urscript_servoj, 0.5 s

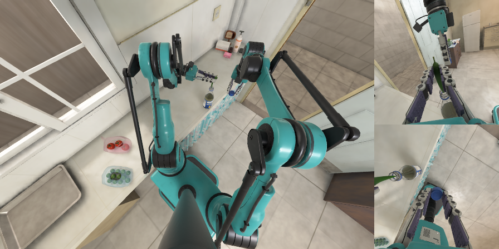R joints -34 38 105 0 90 -161, 558 178 278, 0 0 -100, 25 -97 0, 30. L joints 43 40 145 83 103 -95, 533 312 309, 49 -86 -12, -87 -49 -6, 16. Torso joints 213. Camera 19 45 877, 30 28 -91, 68 -73 0
servoj([-0.5928, 0.6569, 1.8318, 0.0012, 1.5656, -2.8028]) # right
rq_move(189) # right
servoj([0.7549, 0.6973, 2.5356, 1.4464, 1.8047, -1.6661]) # left
rq_move(220) # left
set_torso([0.213])

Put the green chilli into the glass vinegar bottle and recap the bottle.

rq_move(210) # right
servoj([0.7531, 0.8156, 2.6437, 1.4434, 1.8033, -1.6667]) # left
rq_move(223) # left
